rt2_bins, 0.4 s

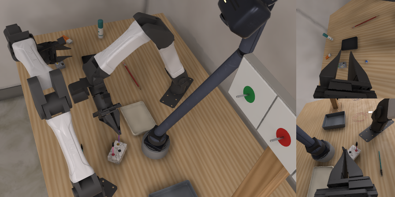R 109 78 109, -73 39 -56, 48 88 -1, 2. L 438 -75 175, -17 -82 -55, -54 54 -64, 26. Camera -208 590 999, 26 -59 -76, -86 -50 9

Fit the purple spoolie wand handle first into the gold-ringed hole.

0 129 129 119 129 127 129 255 128 128 128 128 128 128 168
